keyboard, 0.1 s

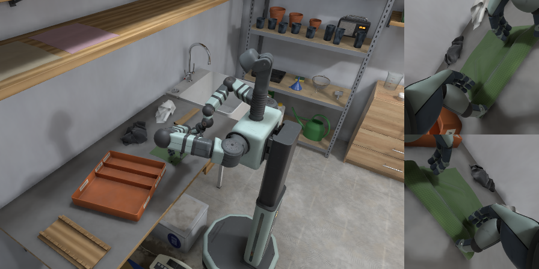R -34 1144 1364, -1 100 -2, -91 0 43, 49, tips 12 9 104, 18 70 105, 3 70 105, -10 71 102. L -113 1142 1231, 2 100 1, 76 -1 -65, 49, tips 12 -9 105, 18 -70 105, 4 -70 105, -10 -71 102. Base. Camera 2039, 2 62 78, 100 -3 0

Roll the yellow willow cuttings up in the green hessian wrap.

R> d4 s3 i1 q1 j3 L> d4 f1 s2 i2 j2
